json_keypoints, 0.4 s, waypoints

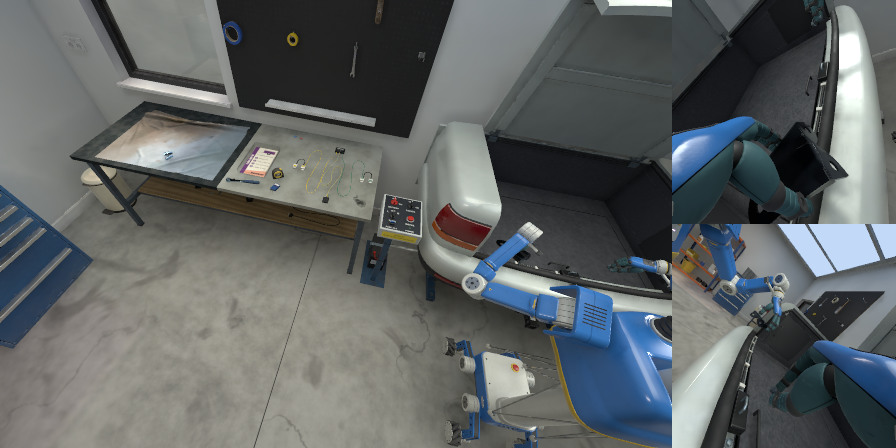R 486 -230 661, 12 40 -91, 28 87 42, 0, tips 16 37 125, 16 57 126, 7 45 63. L 481 218 641, -7 6 -100, -73 68 9, 81, tips 15 -1 125, 21 -98 125, 4 -97 125. Base. Camera -427 1024 1705, 62 7 -78, 21 -97 8
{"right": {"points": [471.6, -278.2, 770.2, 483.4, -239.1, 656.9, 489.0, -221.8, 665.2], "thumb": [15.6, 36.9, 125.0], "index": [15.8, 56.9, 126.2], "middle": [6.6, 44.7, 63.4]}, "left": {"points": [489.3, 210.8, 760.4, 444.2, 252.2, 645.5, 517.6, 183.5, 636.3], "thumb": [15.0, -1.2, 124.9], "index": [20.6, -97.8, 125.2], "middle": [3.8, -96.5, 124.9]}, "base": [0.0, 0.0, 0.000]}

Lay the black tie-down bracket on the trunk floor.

{"right": {"points": [466.3, -276.9, 772.9, 478.8, -238.0, 659.6, 484.4, -220.7, 667.9], "thumb": [17.0, 45.4, 122.6], "index": [17.0, 48.6, 123.0], "middle": [6.6, 44.7, 63.5]}, "left": {"points": [484.3, 212.0, 763.4, 445.0, 248.3, 647.6, 507.9, 189.4, 640.1], "thumb": [16.9, -41.6, 120.6], "index": [20.0, -68.8, 125.4], "middle": [4.2, -79.7, 123.9]}, "base": [0.5, 0.7, 0.000]}
